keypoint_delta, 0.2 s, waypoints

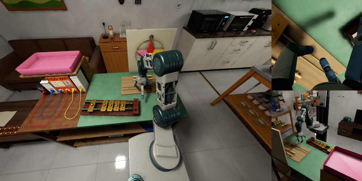R 50 638 568, -1 100 5, -100 -1 -6, 29, tips 0 -24 157, 124 0 138, 0 24 157, -124 0 138. Base. Camera 726, 0 77 64, 100 0 0

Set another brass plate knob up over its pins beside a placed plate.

R545502528505499502496499501t500500500i500500501m500500500r500500499 B500500500
